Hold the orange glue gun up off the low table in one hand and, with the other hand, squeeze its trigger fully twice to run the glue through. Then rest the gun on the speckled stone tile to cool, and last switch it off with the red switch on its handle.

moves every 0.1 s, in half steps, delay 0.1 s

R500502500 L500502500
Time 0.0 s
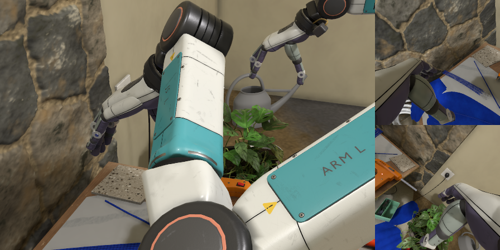C530 R549626519500600500406500534093t515490622i521603619m504605623r487605619l472601598e654575502 L477605411500600500594500466093t515510622i521397619m504395623r487394619l472398598e501582323

R493506493t500504500i500497501m500496500r500496500l500498501 L504504499498504502500t500496500i500503501m500504500r500504500l500502501
R483510483t500505500i500496501m500495500r500495500l500497502 L508508501497512509500t500493500i500506502m500507500r500507500l500505503
R470514471498500500500i500496501m500495500 L513514502497518515500t500490500i500509503m500510500r500510500l500507504
R463520462t500503500i500499500m500499500r500498500l500498501 L514518501495524517500t500497500i500501500m500501500r500505500l500504502
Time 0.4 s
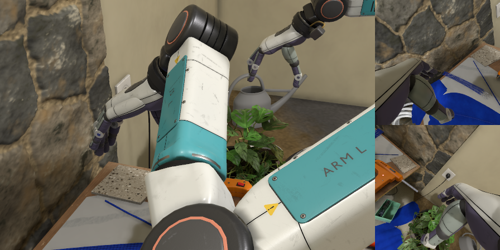C530 R547627516500600500406500534092t515494622i521600620m504601623r488601620l472599600e652576503 L478606411495600499592504460089t515505622i521400620m504400623r488400620l472402600e501583322

R458522459498500502500t500515502i500494502m500496501r500499500 L516520501493528519500t500484501i500507502m500505501r500505500l500504502
R456522459498498502500t500501500i500501500m500499500 L516520501494528521500t500498500i500502500m500502500r500501500l501500500
R458522459496498501500i500501500 L519520503493528519500t500498500i500505501m500504500r500503500l500502501
R458522459i500502500 L518522501493528519500t500503499m500503499
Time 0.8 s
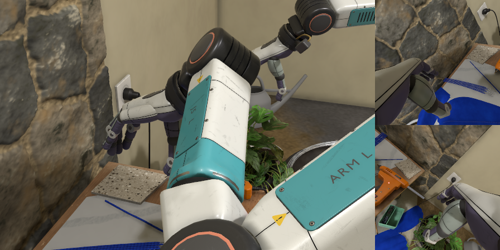C530 R537632508500600498406500533082t515501623i521598621m504598623r488600620l472598600e644578508 L481610411480598497580514442074t515495623i521406622m504405623r488405620l472406602e503583318

R456522457498500502500 L518520501493528519500t500490500i500506501m500501500
R456524457498500502500 L516520501493526519500t500500499i499500500m500501500
R458524459496500503500 L516520501495528519500t500502500i500499500
R458522459 L518522501495528519500m500501500e508492476
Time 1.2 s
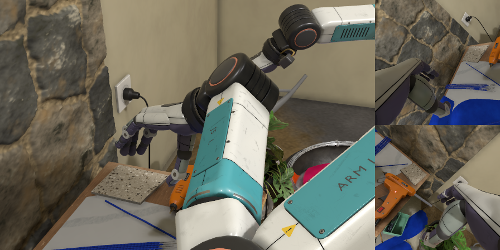C530 R528636498499600497406500533088t515497622i521599621m504599623r488600620l472598600e634587507 L484613412465594498564522426070t515493622i521410622m504407623r488407620l472407603e505584313

R458520457 L518522501494528521500
R458522457498498500500 L516520501494528521500
R458522459496498501500 L516520499493528519500
R456522459 L516522499493526519500
